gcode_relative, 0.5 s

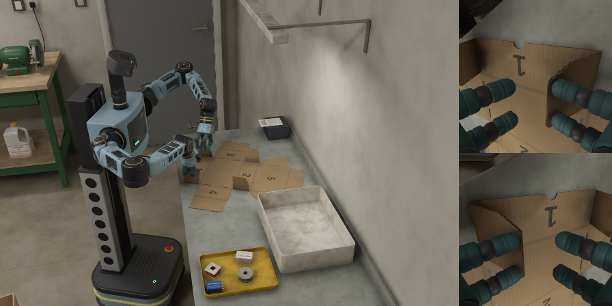R 369 -13 64, 2 52 -86, 4 85 52, 29, tips 19 -21 108, 19 24 109, -19 24 109, -19 -22 108. L 373 122 62, -3 -52 -86, 4 85 -52, 30, tips 19 21 108, 19 -25 109, -19 -25 110, -19 24 108. Base. Camera 903 -1667 1222, -18 83 -53, 98 20 -2

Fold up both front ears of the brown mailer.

T1 G91 G1 X0.3 Y13.8 Z-38.3 A6.2 B-0.6 C-0.3 S35.3
T1 M100 (thumb) 0.0 -2.0 0.8
T1 M100 (ring) 0.0 -0.1 0.3
T2 G91 G1 X-0.9 Y-13.1 Z-37.7 A-6.4 B0.4 C-0.1 S34.7
T2 M100 (thumb) 0.0 2.5 1.0
